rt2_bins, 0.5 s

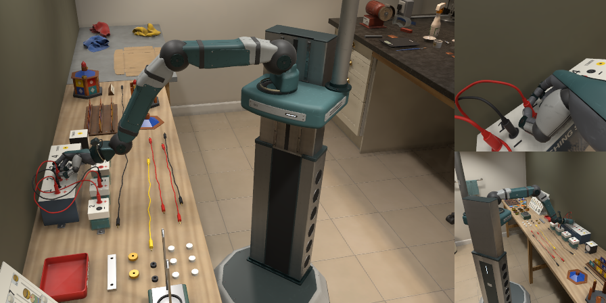R 624 -507 118, 89 -7 -46, -7 -100 1, 0, tips 19 34 107, 19 54 110, 7 45 63. Base. Camera 1353 645 947, -72 -47 -50, -55 83 1

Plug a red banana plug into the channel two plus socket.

0 128 130 120 128 128 130 255 128 128 128 128 128 128 128 128 128 128 128 128
